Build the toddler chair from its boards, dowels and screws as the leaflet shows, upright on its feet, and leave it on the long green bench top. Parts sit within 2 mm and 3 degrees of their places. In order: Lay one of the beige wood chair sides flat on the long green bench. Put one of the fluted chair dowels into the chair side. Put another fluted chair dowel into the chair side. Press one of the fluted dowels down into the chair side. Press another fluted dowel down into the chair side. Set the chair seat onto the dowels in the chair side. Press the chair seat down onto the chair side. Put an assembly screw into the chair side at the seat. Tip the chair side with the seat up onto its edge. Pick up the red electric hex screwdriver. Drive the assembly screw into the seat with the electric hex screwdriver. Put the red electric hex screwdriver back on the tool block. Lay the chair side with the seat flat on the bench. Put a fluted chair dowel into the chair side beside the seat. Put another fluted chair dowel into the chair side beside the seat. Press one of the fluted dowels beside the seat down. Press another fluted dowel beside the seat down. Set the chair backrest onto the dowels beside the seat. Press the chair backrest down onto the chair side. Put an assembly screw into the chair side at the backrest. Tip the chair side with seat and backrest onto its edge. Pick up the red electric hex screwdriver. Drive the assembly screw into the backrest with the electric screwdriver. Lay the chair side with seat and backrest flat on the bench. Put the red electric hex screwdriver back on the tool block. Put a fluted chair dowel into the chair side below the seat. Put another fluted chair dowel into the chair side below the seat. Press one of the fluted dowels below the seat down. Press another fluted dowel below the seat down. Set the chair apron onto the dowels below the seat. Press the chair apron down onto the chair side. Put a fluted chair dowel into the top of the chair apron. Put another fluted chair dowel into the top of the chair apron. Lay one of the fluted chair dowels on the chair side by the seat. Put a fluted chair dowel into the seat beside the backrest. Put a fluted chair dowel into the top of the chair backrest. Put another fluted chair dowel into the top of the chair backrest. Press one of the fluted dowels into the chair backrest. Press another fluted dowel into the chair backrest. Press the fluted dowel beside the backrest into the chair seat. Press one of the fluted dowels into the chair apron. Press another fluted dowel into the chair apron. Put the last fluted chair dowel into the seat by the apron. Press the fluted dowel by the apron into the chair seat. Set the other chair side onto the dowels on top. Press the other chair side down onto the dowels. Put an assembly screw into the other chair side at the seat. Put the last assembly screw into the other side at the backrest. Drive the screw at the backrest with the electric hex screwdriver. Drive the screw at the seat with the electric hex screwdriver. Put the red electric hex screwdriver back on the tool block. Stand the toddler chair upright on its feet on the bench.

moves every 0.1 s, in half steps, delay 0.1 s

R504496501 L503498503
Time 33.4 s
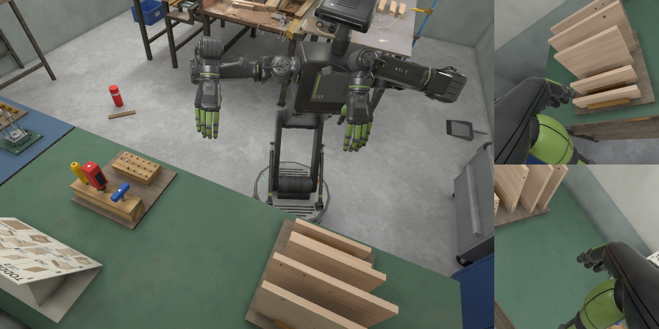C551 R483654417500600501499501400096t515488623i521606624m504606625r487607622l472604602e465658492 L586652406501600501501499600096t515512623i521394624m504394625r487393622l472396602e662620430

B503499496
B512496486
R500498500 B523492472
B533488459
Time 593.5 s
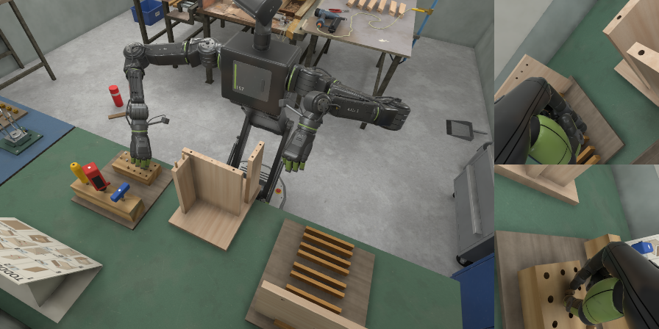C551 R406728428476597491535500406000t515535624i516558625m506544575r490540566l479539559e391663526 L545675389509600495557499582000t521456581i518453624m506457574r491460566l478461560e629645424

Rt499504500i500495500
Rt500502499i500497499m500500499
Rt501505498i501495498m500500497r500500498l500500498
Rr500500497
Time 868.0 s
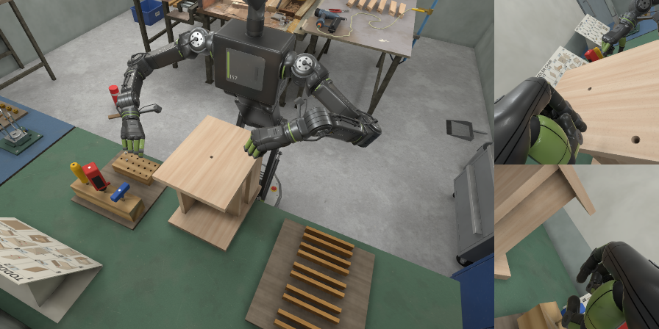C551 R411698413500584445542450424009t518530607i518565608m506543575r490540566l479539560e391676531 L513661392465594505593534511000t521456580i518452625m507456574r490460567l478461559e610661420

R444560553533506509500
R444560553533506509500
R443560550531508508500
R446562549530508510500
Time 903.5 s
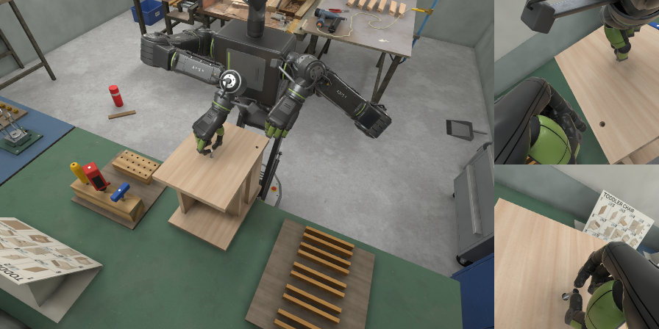C551 R480664393500600492427495432004t516532606i518558608m507544568r490541560l479540554e434617457 L526654406483598511553500585000t521456580i518452625m507456574r490460567l478461559e612648419

Rm500500502r500500502
Rm499499504r500500502l500500502
Ri500500499m499499504r500500502
Rr500500502l500500502
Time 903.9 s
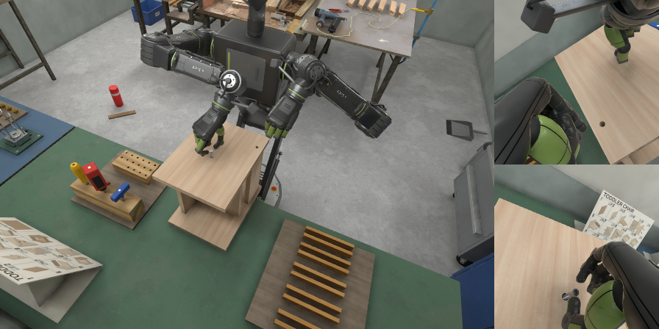C551 R480664393500600492427495432011t517529606i518565608m506543572r490541563l478540557e435617457 L526654406483598511553500585000t521456580i518452625m507456574r490460567l478461559e612648419

Rr500500502
hold
R499484504r500499501l500499501
R496456505r500499501
R476454516499492502500t500501500m500500501
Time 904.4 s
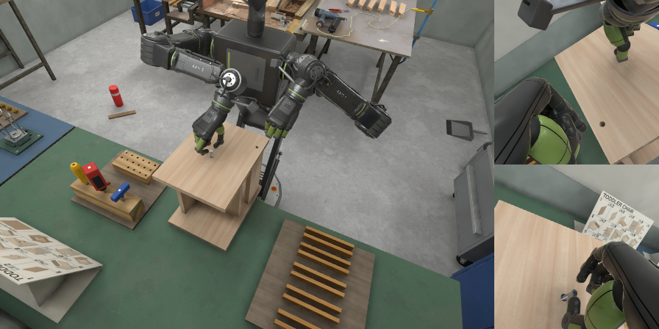C551 R480662393500600492427495432010t517529606i518565607m506543573r490541565l478539559e435616457 L526654406483598511553499585000t521456580i518452625m507456574r490460567l478461559e612648419

R445480536501480503500l501500500e436486537
R419506547502472505500
R410520552502470505500
R409526554504470506500
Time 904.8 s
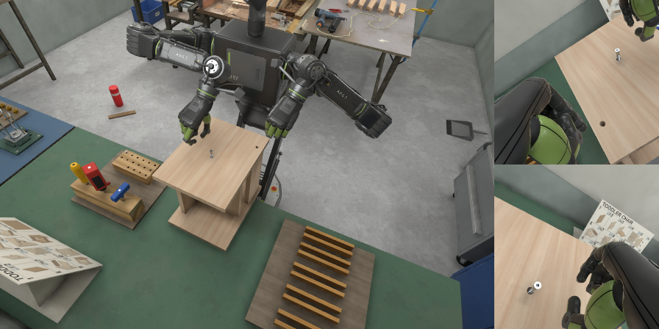C551 R467659400498600492438493422010t517530606i518565607m506543574r490540566l479539559e422614465 L526654406483598511553500585000t521456580i518452625m507456574r490460567l478461559e612648419

R412526553504470506500
R416528553504470506500e417526583
R416532553503472508500e423530590
R415536552501472507500e432536595
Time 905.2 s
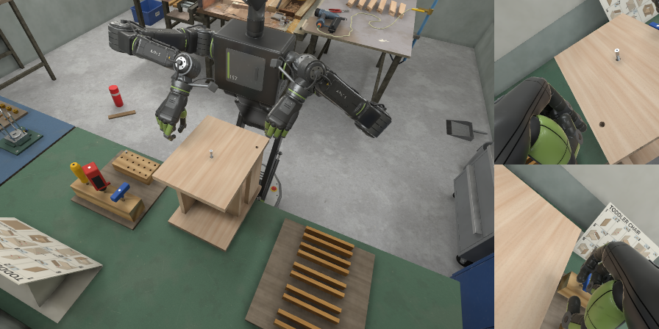C551 R448666412495600494458493410009t517530606i518565607m506543574r490540566l479539559e402620481 L526654406483598511553499585000t521456580i518452625m507456574r490460567l478461559e612648419

R415542550502472505500
R420550548504474506500
R425558543504476506500 L499498502
R428564540502476505500
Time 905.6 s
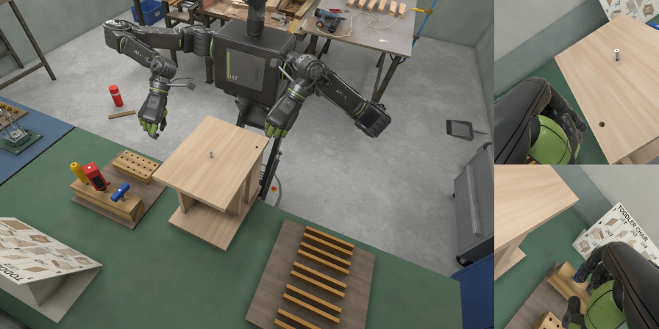C551 R431676422492600495477493403009t517530606i518565607m506543574r490540566l479539559e389628502 L526654406483598511553500585000t521456580i518452625m507456574r490460567l478461559e612648419

R430566541502476505500
R432568542502476505500
R432570540502478505500
R432570540502478505500e498520568
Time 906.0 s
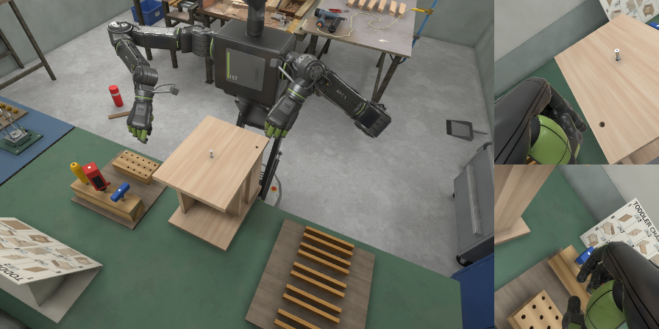C551 R415691430489599495495495400009t517530606i518565607m506543574r490540566l479539559e384638521 L526654406483598511553500585000t521456580i518452625m507456574r490460567l478461559e612648419

R433568538502478505500
R433568538502478505500
R432570540502478505500
R432568540502476505500
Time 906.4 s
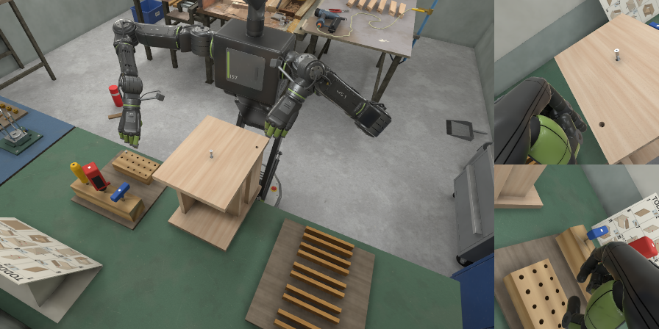C551 R401706438487599495512497401009t517530606i518565607m506543574r490540566l479539559e384642534 L526654406483598511553499585000t521456580i518452625m507456574r490460567l478461559e612648419

R432568540502476505500
R432568540502478505500
R432570540502478505500
R449554531502482505500
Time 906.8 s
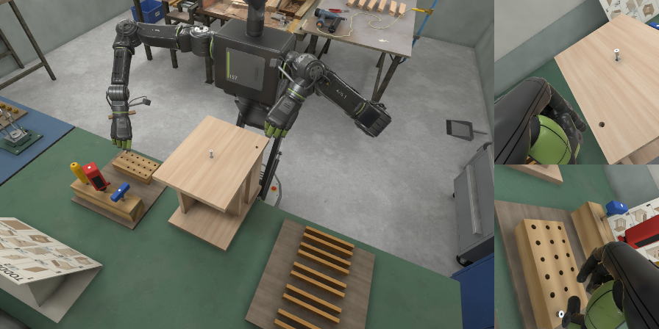C551 R386722446485599495529499404009t517530606i518565607m506543574r490540566l479539559e385645540 L526654406483598511553500585000t521456580i518452625m507456574r490460567l478461559e612648419

R477524514500490504500
R497502503
hold
hold
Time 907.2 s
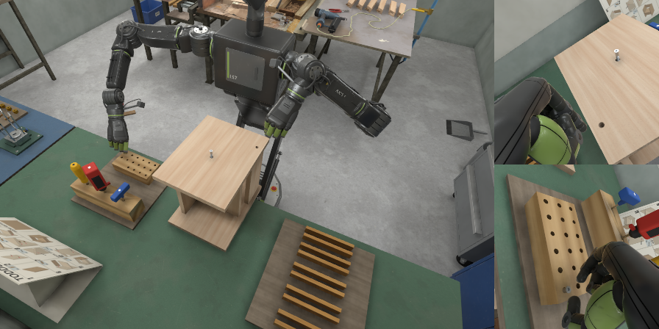C551 R380727449484598494535500406009t517530606i518565607m506543574r490540566l479539559e385647541 L526654406483598511553499585000t521456580i518452625m507456574r490460567l478461559e612648419

R503514499
R503528497
R503530497
R503522499
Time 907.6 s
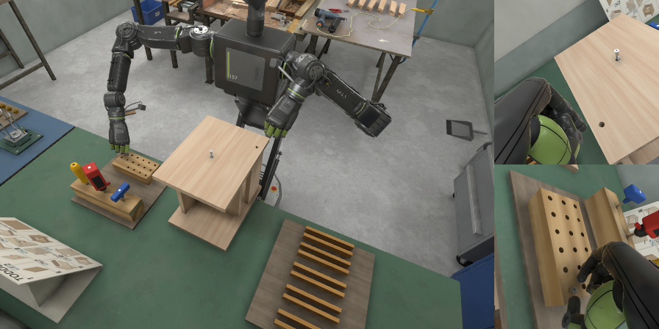C551 R381731449483598494535500406009t517530606i518565607m506543574r490540566l479539559e385647539 L526654406483598511553500585000t521456580i518452625m507456574r490460567l478461559e612648419

R504512501
hold
Ri500500501
Rt500504500i500496501
